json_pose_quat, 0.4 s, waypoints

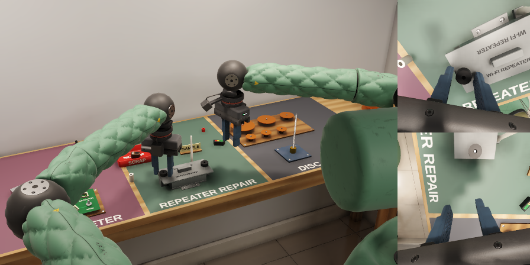R 773 -380 897, 0 0 -100, 100 -5 0, 38. L 856 -178 828, 0 0 -100, -82 -57 0, 33. Camera -88 461 1560, 68 -56 -47, -64 -76 -2
{"right": {"position": [0.773, -0.380, 0.897], "rotation": [0.001, 0.725, 0.689, 0.000], "gripper": 0.038}, "left": {"position": [0.856, -0.178, 0.828], "rotation": [0.001, 0.886, -0.464, 0.002], "gripper": 0.033}}

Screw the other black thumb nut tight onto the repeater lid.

{"left": {"rotation": [0.000, 0.911, -0.414, 0.001]}}
